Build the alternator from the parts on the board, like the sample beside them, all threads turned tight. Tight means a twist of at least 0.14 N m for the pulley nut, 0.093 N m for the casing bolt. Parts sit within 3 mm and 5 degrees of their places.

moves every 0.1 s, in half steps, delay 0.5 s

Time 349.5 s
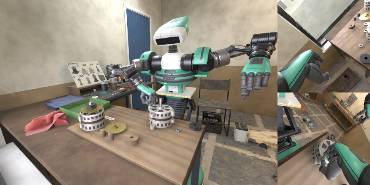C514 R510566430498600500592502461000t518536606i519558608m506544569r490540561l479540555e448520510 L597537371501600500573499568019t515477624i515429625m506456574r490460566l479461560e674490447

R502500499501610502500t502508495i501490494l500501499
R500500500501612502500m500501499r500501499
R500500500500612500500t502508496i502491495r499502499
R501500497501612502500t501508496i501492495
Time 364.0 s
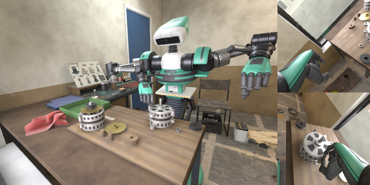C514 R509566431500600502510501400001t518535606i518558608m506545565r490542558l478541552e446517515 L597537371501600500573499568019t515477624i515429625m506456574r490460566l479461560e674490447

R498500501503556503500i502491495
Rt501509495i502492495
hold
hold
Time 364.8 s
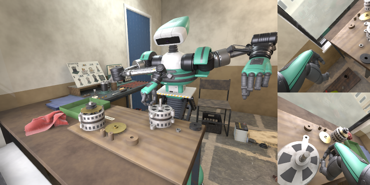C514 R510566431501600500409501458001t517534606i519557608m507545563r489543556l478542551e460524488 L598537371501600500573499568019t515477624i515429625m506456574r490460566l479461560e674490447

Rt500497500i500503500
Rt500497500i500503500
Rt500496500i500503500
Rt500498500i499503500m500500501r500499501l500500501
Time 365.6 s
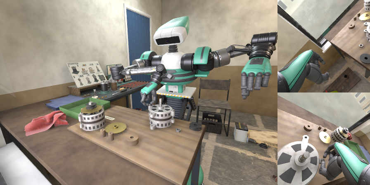C514 R509566431501600500409501458006t517531606i519560608m507545563r489543556l478542551e460521487 L597537371501600500573499568019t515477624i515429625m506456574r490460566l479461560e674490447

R500500500499408498500r500499503l501499504e447468572
R499498503497390499500r500500502
R501498502498386501500m500500501r500500502
R502498499497388499500r500500502l500500501e460488595
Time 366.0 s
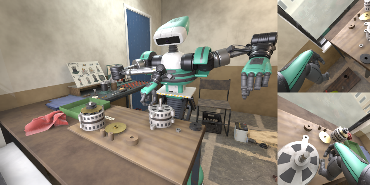C514 R509566431501600500409501458008t517530606i518563608m507543568r490541559l478540554e460521487 L597537371501600500573499568019t515477624i515429625m506456574r490460566l479461560e674490447

R501496497497390499500
R499496498497394499500
R499498498497396499500
R500498496497400497500
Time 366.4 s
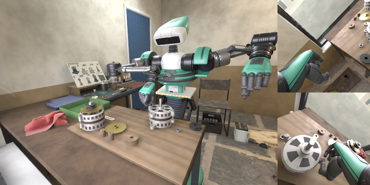C514 R510566431501600501444502417008t517530606i518563608m507543573r490540564l479539559e452516499 L597537371501600500573499568019t515477624i515429625m506456574r490460566l479461560e674490447

R500498496497402497500
R501498497499402498500
R499500498500398500500
R502498499499392498500e522518436
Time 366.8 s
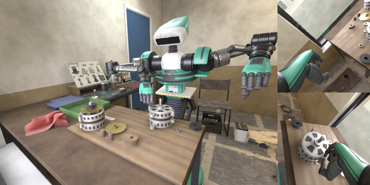C514 R510566431499600502518502402008t517530606i518563608m507543574r490540566l478539560e446514515 L597537371501600500573499568019t515477624i515429625m506456574r490460566l479461560e674490447

R502500499499390498500
R502500499497390499500
R503500501498390501500e546504415
R501500502500418500500
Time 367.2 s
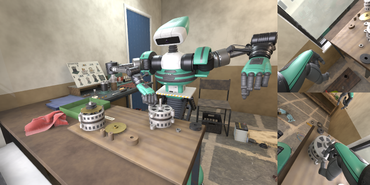C514 R510566430499600502577502437008t517530606i518563608m507543574r490540566l478539560e446516514 L597536371501600500573499568019t515477624i515429625m506456574r490460566l479461560e674490447

R500498500
R498500501501492502500
hold
hold
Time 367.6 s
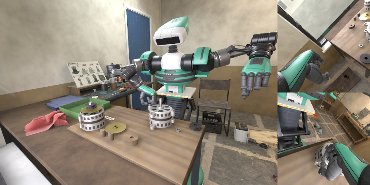C514 R510566430499600500600501508008t517530606i518564608m507543574r490540566l478539560e452520500 L597537371501600500573499568019t515477624i515429625m506456574r490460566l479461560e674490447

hold
Rt500504500i500496500
R502502499t500505500i500495500
R502502499497502499500i500495500
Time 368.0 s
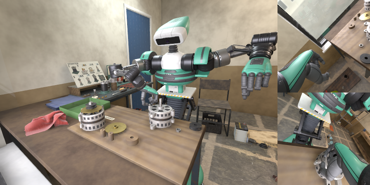C514 R511566430499600500590500543008t517530606i518564608m507543574r490540566l478539560e457519492 L598537371501600500573499568019t515477624i515429625m506456574r490460566l479461560e674490447

Ri500499500
Rt500501500
R500502500t500498499i500498499
R500502500500512500500t501506496i502490495m500500498r500501498l501500498
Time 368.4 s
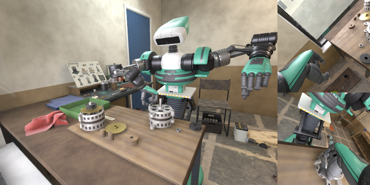C514 R510566430499600500590501543005t517533606i518561608m507543574r490540566l478539560e457519492 L598537371501600500573499568019t515477624i515429625m506456574r490460566l479461560e674490447

R500500500500552500500t502514491i503483490m500500497r500500497
R497498499500590500500t502518490i504481488m500500497r500500497l501500497
R496500501502608499500m500500497r500500497
R496500501502610499500m500500497r500500497l501500497
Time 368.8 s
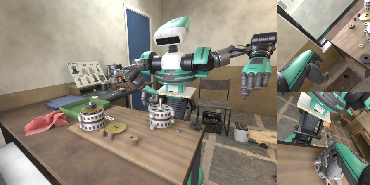C514 R511566430499600499591501542001t517535606i518560608m507543574r490540566l478539560e456520492 L597537371501600500573499568019t515477624i515429625m506456574r490460566l479461560e674490447

R499500503502610499500t502516490i503482488m500500497r500500497
R499500503500610500500t502515492i503484490m500500497r500500497l500500498
R501500504500610500500t502513492i503485491m500500497r500501497l500500498
R501500504500610500500t501512493i502486492m500500497l500501498
